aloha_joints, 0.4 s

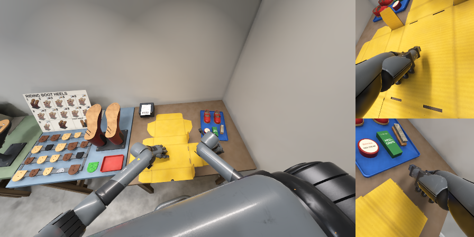R joints -15 24 -23 103 -5 -89 114, 362 -320 55, 0 24 -97, 0 -97 -24, 0, tips 67 95 79, 27 81 105, 6 85 111, -16 79 106. L joints 16 23 -57 84 34 -47 -16, 438 22 9, -5 14 -99, -41 90 15, 0, tips 67 -95 79, 27 -81 105, 6 -85 111, -16 -79 106. Torso joints 837. Base. Head -17 52. Camera 117 -22 805, 59 -18 -78, -30 -95 0
[0.280, 0.396, -0.988, 1.465, 0.587, -0.819, -0.282, 0.00, 0.067, -0.095, 0.079, 0.027, -0.081, 0.105, 0.006, -0.085, 0.111, -0.016, -0.079, 0.106, -0.269, 0.420, -0.403, 1.802, -0.091, -1.556, 1.996, 0.00, 0.067, 0.095, 0.079, 0.027, 0.081, 0.105, 0.006, 0.085, 0.111, -0.016, 0.079, 0.106, 0.837, 0.000, 0.000, 0.000, -0.301, 0.902]

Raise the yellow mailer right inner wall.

[0.300, 0.374, -1.002, 1.410, 0.599, -0.842, -0.283, 0.00, 0.067, -0.095, 0.079, 0.028, -0.081, 0.105, 0.006, -0.097, 0.117, -0.016, -0.079, 0.106, -0.261, 0.423, -0.414, 1.744, -0.082, -1.509, 2.025, 0.00, 0.067, 0.095, 0.079, 0.027, 0.081, 0.105, 0.006, 0.084, 0.111, -0.015, 0.079, 0.105, 0.836, 0.000, 0.000, 0.000, -0.298, 0.900]
